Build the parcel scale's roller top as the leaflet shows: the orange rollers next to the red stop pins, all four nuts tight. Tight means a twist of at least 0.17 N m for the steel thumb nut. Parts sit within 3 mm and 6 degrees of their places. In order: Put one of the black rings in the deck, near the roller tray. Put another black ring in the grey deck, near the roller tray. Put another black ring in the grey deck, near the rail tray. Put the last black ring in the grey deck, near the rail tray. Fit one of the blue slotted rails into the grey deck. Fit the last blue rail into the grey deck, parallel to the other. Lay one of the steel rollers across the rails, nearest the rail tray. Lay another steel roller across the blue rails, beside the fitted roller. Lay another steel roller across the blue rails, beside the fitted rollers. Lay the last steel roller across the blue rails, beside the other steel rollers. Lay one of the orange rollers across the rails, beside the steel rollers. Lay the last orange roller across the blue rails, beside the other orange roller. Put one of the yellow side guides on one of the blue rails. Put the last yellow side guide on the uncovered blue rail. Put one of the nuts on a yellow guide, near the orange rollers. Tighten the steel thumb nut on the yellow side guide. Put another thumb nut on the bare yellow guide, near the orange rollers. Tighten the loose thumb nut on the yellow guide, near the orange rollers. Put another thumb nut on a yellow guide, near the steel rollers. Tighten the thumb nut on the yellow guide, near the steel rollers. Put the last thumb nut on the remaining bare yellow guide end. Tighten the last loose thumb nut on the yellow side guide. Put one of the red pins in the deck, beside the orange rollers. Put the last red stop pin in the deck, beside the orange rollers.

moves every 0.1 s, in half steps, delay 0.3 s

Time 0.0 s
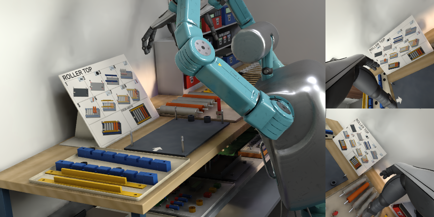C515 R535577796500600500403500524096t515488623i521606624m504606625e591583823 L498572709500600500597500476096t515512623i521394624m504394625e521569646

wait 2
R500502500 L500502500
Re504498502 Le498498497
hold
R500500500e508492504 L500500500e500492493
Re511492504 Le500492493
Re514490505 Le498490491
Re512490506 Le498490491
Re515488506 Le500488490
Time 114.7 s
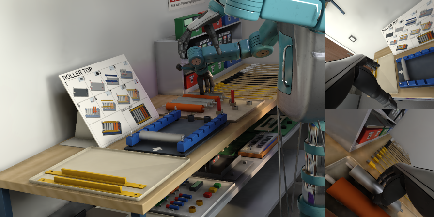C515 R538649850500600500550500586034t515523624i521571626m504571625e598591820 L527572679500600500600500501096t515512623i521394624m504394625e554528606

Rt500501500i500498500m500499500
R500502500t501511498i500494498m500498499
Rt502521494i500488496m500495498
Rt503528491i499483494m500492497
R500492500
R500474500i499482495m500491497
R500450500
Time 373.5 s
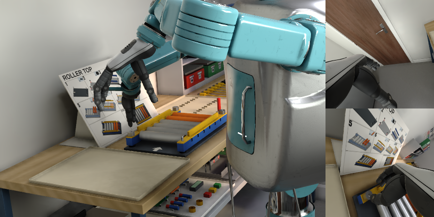C515 R464630703499600501489499599034t515522624i521572625m504571625e529564707 L479572538500600500598500520096t515512623i521394624m504394625e520527471

R503494543497428500500e503408480
R503494543498428501500
R502498542498426501500
R500498540498426501500
R502500542500426500500
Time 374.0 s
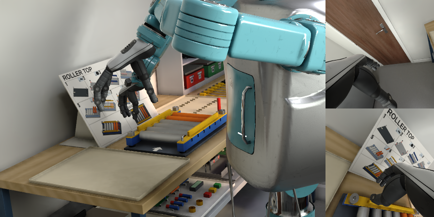C515 R464628714500600500427500568034t515522624i521572625m504571625e528524705 L479572538500600500598500520096t515512623i521394624m504394625e520527471

R502502542500428500500
R500502540500428500500
R500500540500432500500
R501500544498446501500
R502500539497464500500
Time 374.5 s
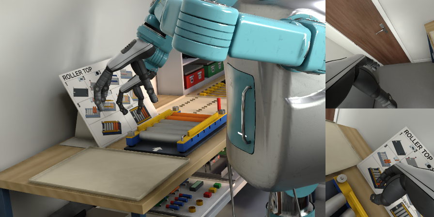C515 R464627724500600501401500514034t515522624i521572625m504571625e533525707 L479572538500600500598500520096t515512623i521394624m504394625e520527471

R501500522
R499500506500496500500
hold
hold
hold
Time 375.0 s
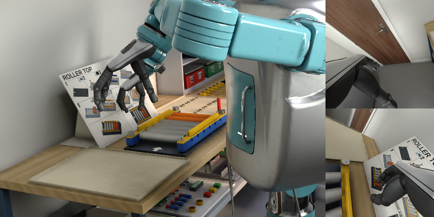C515 R465627732500600500402500479034t515522624i521572625m504571625e534535710 L479572538500600500598500520096t515512623i521394624m504394625e520527471

R500500500 B498496494
B494488482
B490478468
B485469455
B481462443
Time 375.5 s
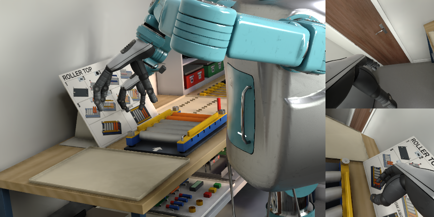C515 R469627736500600500402500481034t515522624i521572625m504571625e537535713 L479572541500600500598500518096t515512623i521394624m504394625e518527475

B478457435
B476454430
B475453428
B475453428
B477456432
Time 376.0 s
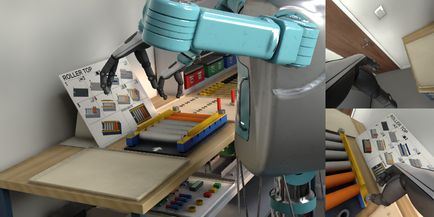C515 R512627779500600500400500503034t515522624i521572625m504571625e574535740 L480572586500600500600500496096t515512623i521394624m504394625e503527512

B479460439
B483467449
B487475461
B492484475
B497493489
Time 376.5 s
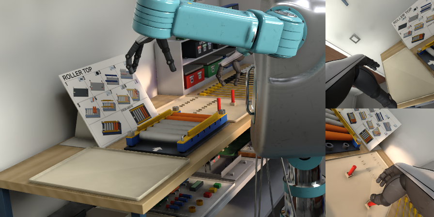C515 R567628811499600500403500526034t515522624i521572625m504571625e614535758 L492572631500600500597500474096t515512623i521394624m504394625e498527549

hold
hold
hold
hold
hold
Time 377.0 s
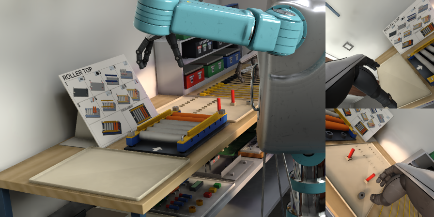C515 R583627817500600500405500532034t515522624i521572625m504571625e631535763 L496572642500600500595500468096t515512623i521394624m504394625e498527564

hold
hold
hold
R500480500
R500458500
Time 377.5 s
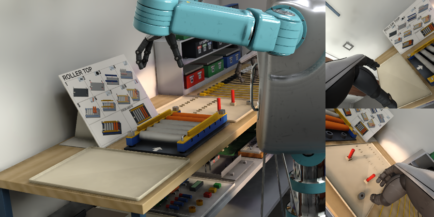C515 R583627817500600500405500532034t515522624i521572625m504571625e631535762 L496572642500600500595500468096t515512623i521394624m504394625e497527564

R500438500
R500432500
R500432500
R500438500
R500446500
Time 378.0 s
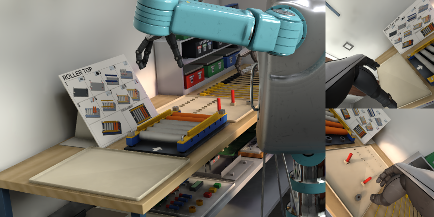C515 R583618817500600500405500532034t515522624i521572625m504571625e631529761 L497572642500600500595500468096t515512623i521394624m504394625e497527564

R500458500
R500478500
R500492500
hold
hold
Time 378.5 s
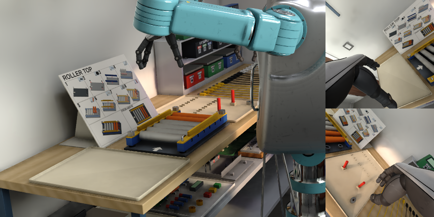C515 R583604817500600500405500532034t515522624i521572625m504571625e631518758 L497572642500600500595500468096t515512623i521394624m504394625e498527564

hold
R500502500500528500500
R500502500500556500500
R502500499500568500500
R502498499500564500500
R500500500500540500500
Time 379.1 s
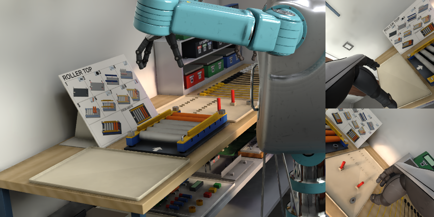C515 R583604817500600500410500544034t515522624i521572625m504571625e631516757 L497572642500600500595500468096t515512623i521394624m504394625e498527564

hold
hold
hold
hold
hold
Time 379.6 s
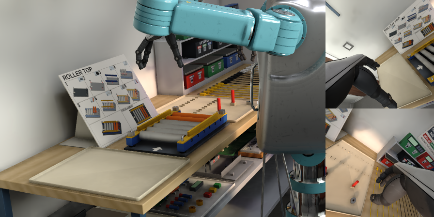C515 R583604817500600500432500573034t515522624i521572625m504571625e625508754 L497572642500600500595500468096t515512623i521394624m504394625e498527564

Re508504501
Re514506499
Re517508499
R500500500e517508499
Re516508501
Re516510501
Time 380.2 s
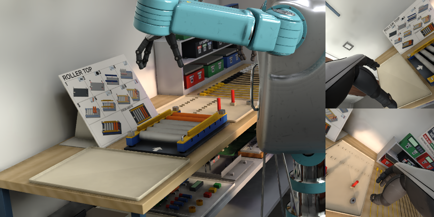C515 R583604817500600500432500573034t515522624i521572625m504571625e627508754 L497572642500600500595500468096t515512623i521394624m504394625e498527564

Re517510499
Re517512499
Re519512498
Re520516500
Re517512499
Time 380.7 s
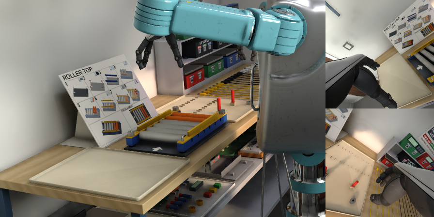C515 R583604817500600500432500573034t515522624i521572625m504571625e631511754 L497572642500600500595500468096t515512623i521394624m504394625e498527564

hold
hold
hold
hold
R494500499500498500500
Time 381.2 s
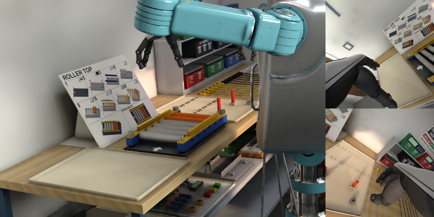C515 R583604817500600500432500573034t515522624i521572625m504571625e635514754 L497572642500600500595500468096t515512623i521394624m504394625e498527564

R484500499502496503500
R472500499504492505500
R459498499506488508500
R449496499509486508500e489510508
R439496496511484512500e483510511
R431496495514482515500e485516514
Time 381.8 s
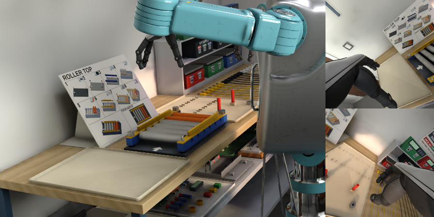C515 R578604817497600502429497570034t515522624i521572625m504571625e635515755 L497572642500600500595500468096t515512623i521394624m504394625e498527564

R424492495517482515500
R422490497518482517500
R420490498521484517500
R422488499522488516500e487532515
R424490500522492513500
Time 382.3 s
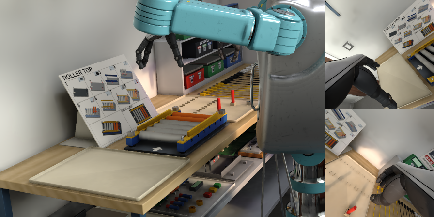C515 R560602816485598513420481557034t515522624i521572625m504571625e631518758 L497572642500600500595500468096t515512623i521394624m504394625e498527564

R430490503524494512500e487540515
R439492506524498509500e491544514
R453496508524504505500e492546513
R466504508520508497500e491546512
R476512508517510492500e494550509
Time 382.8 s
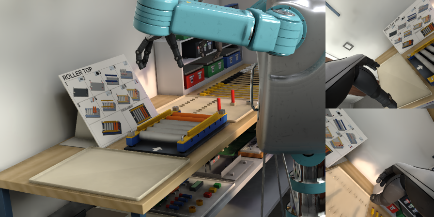C515 R540599817471591530419460544034t515522624i521572625m504571625e627527762 L496572642500600500595500468096t515512623i521394624m504394625e498527564

R483516508512512489500e498550507
R489514506506514488500e498556507
R496508505499514488500e504562502
R505506504494514489500e507562502
R518508501489512488500e512560496
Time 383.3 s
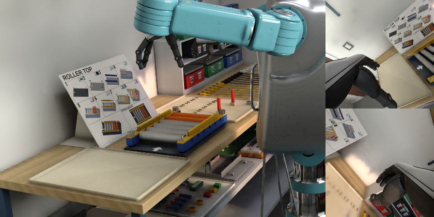C515 R533601820479587545421458545034t515522624i521572625m504571625e625539764 L497572642500600500595500468096t515512623i521394624m504394625e497527564

R534514499483510485500e520558490
R549518498481508485500e523554487
R554514494479504486500e523552485
R563516490476498485500e528550481
R567510486475494487500
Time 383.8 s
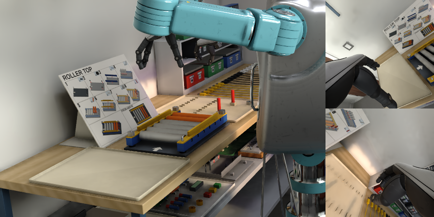C515 R539604820494593537423472557034t515522624i521572625m504571625e628555764 L497572642500600500595500468096t515512623i521394624m504394625e498527564

R571508484476490488500
R571504481478488491500
R571502481481486495500
R569498482483484498500
R567494482484484499500e531514479
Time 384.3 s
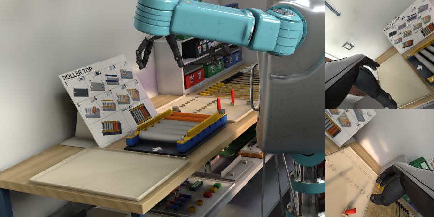C515 R556608816504599516418494558034t515522624i521572625m504571625e635567759 L497572642500600500595500468096t515512623i521394624m504394625e498527564

R562490483487484500500e530508480
R556488485491484502500e525508481
R550488487494486502500e523512480
R544490489495488504500e521506484
R536492491497490502500
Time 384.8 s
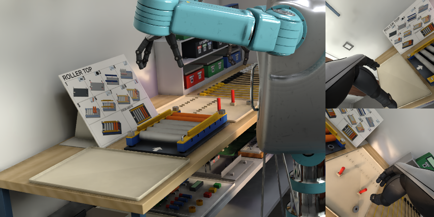C515 R574606810503600503411501546034t515522624i521572625m504571625e644574752 L497572642500600500595500468096t515512623i521394624m504394625e498527564

R527492492497492502500
R518494494
R510496497500498500500
hold
hold
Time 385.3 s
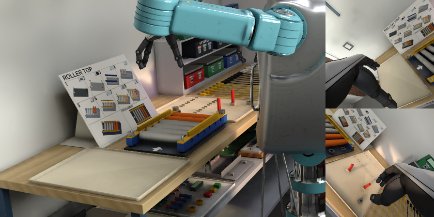C515 R584604807500600500407500537034t515522624i521572625m504571625e649576748 L497572642500600500595500468096t515512623i521394624m504394625e498527564

R497526510500498500500
R493554520
R492576529500496500500
R490588533500496500500
R493592530500496500500e474508512
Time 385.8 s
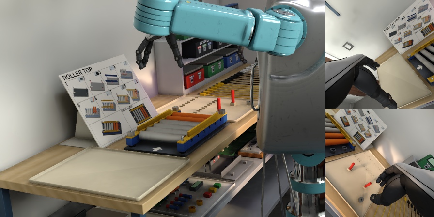C515 R584607808500600500407500535034t515522624i521572625m504571625e649576747 L497572642500600500595500468096t515512623i521394624m504394625e498527564

R494586525500496500500e474510509
R497572515e479514506
R498556507
R500532500
hold
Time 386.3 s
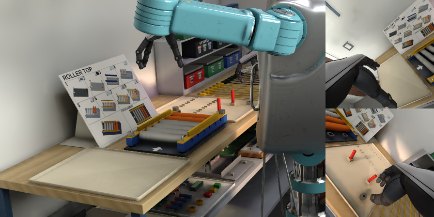C515 R582629816500600499405501532034t515522624i521572625m504571625e643579750 L497572642500600500595500468096t515512623i521394624m504394625e498527564

R500500500
hold
hold
R500526500
R500552500
R500564500
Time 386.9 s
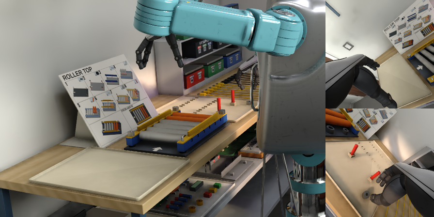C515 R582635816500600500405500532034t515522624i521572625m504571625e641581750 L497572642500600500595500468096t515512623i521394624m504394625e497527564

R501560502
R500548500
R500534500
R500518500
hold
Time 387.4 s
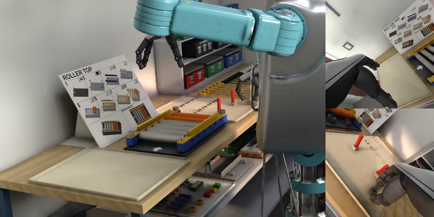C515 R582649816500600499405500532034t515522624i521572625m504571625e636587749 L497572642500600500595500468096t515512623i521394624m504394625e497527564

hold
Rt500502500i500499500m500498500
Rt500504500i500497500m500496500
Ri500497500m500496500
Rt500505500i500497500m500496500
Rt500505500i500497500m500496500
